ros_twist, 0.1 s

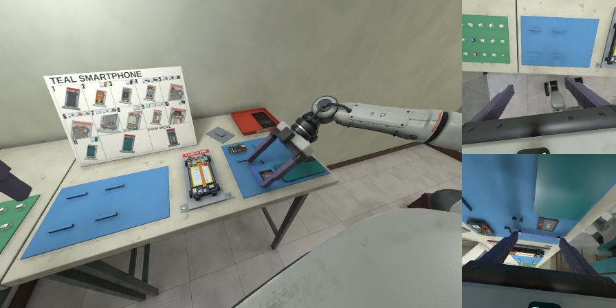R 400 -278 28, 12 70 -71, -99 17 1, 104. L 418 249 208, 0 0 -100, 0 -100 0, 128. Head -28 42. Camera 144 -40 407, 65 -35 -67, -48 -88 0

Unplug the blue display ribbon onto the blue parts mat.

right_twist: {linear: {x: 0.001, y: -0.001, z: -0.013}, angular: {x: 0.00, y: 0.00, z: 0.00}}
right_gripper: {position: 0.100}
left_twist: {linear: {x: 0.000, y: 0.000, z: 0.000}, angular: {x: 0.00, y: 0.00, z: 0.00}}
left_gripper: {position: 0.128}
head: {pan: 0.00, tilt: 0.00}
